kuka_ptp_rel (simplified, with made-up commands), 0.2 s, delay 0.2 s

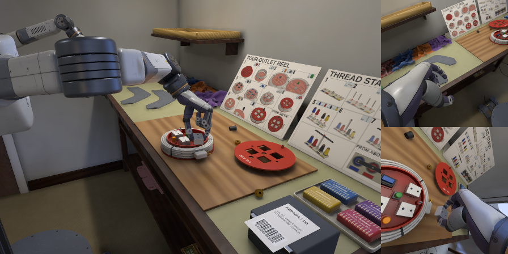R joints 111 60 -116 107 60 -85 67, 549 -392 900, -20 -28 -94, 90 -43 -6, 13, tips 15 27 124, 15 65 125, 7 45 63, -10 43 56, -22 42 51. L joints 69 96 -49 116 114 -68 16, 422 359 1029, -10 -36 -93, -97 23 2, 27, tips 15 -14 124, 21 -77 125, 6 -34 76, -9 -32 67, -20 -34 61. Torso joints 588. Base. Camera 162 -966 1225, 49 78 -39, 85 -53 0

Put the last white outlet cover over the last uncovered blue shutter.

R: PTP_REL {A1 -0.83, A2 -5.65, A3 0.39, A4 -1.14, A5 -0.87, A6 1.66, A7 -0.92}
R: GRIP(0.0)
L: PTP_REL {A1 0.09, A2 -0.14, A3 0.17, A4 -0.08, A5 -0.03, A6 -0.26, A7 0.14}
L: GRIP(26.9)
SET_torso({t1 -1.2})
